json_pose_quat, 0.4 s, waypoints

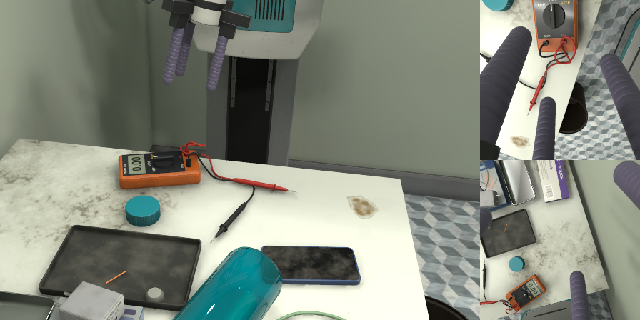R 664 -337 408, 57 -9 -81, 35 -87 34, 116. L 460 -71 171, 24 -18 -95, -88 -45 -14, 70. Camera 1273 95 579, -82 -7 -57, -12 99 5
{"right": {"position": [0.664, -0.337, 0.408], "rotation": [0.118, 0.926, 0.223, 0.282], "gripper": 0.116}, "left": {"position": [0.460, -0.071, 0.171], "rotation": [0.012, 0.837, -0.526, 0.153], "gripper": 0.070}}

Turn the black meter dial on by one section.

{"right": {"position": [0.664, -0.336, 0.408], "rotation": [0.119, 0.925, 0.223, 0.283]}, "left": {"position": [0.445, -0.059, 0.179], "rotation": [0.020, 0.831, -0.521, 0.192]}}
